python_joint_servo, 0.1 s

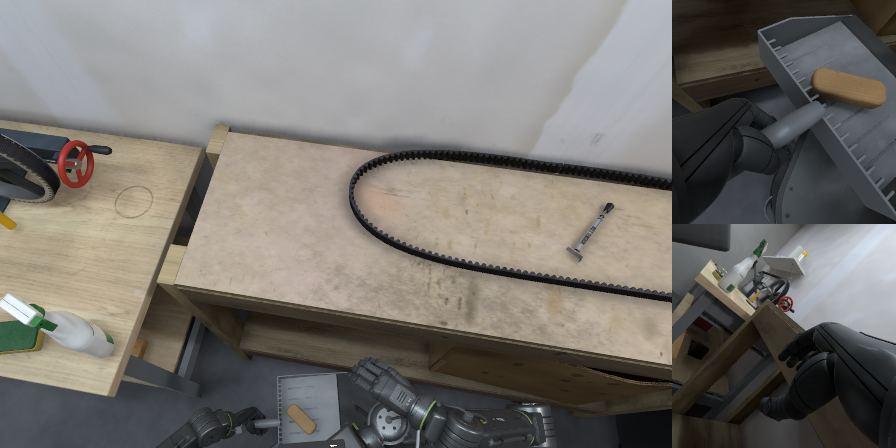R joints 79 126 15 135 144 -66 32, 165 -198 839, 59 17 -79, 73 30 61, 47, tips 13 9 104, 18 69 106, 4 69 105, -11 70 102, -23 71 92. L joints 82 53 -100 137 94 -56 52, 254 63 414, -72 -12 -68, -58 63 51, 0, tips 14 -43 100, 17 -47 104, 4 -36 101, -10 -42 103, -23 -42 91. Torso joints 195. Camera 108 -89 1755, 37 -26 -89, -58 -81 0
right.servo_j([1.384, 2.198, 0.260, 2.363, 2.512, -1.144, 0.552])
right.gripper.move(0.047)
right.move_thumb(0.013, 0.009, 0.104)
right.move_index(0.018, 0.069, 0.106)
right.move_middle(0.004, 0.069, 0.105)
right.move_ring(-0.011, 0.070, 0.102)
right.move_little(-0.023, 0.071, 0.092)
left.servo_j([1.432, 0.932, -1.737, 2.383, 1.645, -0.975, 0.903])
left.gripper.move(0.000)
left.move_thumb(0.014, -0.043, 0.100)
left.move_index(0.017, -0.047, 0.104)
left.move_middle(0.004, -0.036, 0.101)
left.move_ring(-0.010, -0.042, 0.103)
left.move_little(-0.023, -0.042, 0.091)
torso.move(0.195)

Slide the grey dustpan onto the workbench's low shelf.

right.servo_j([1.389, 2.196, 0.257, 2.366, 2.511, -1.144, 0.554])
right.move_thumb(0.013, 0.010, 0.104)
right.move_index(0.018, 0.069, 0.105)
right.move_middle(0.004, 0.068, 0.105)
right.move_ring(-0.010, 0.069, 0.102)
right.move_little(-0.023, 0.071, 0.091)
left.servo_j([1.429, 0.923, -1.732, 2.370, 1.648, -0.966, 0.916])
left.move_thumb(0.014, -0.058, 0.092)
left.move_index(0.016, -0.023, 0.089)
left.move_middle(0.004, -0.035, 0.100)
left.move_ring(-0.010, -0.043, 0.102)
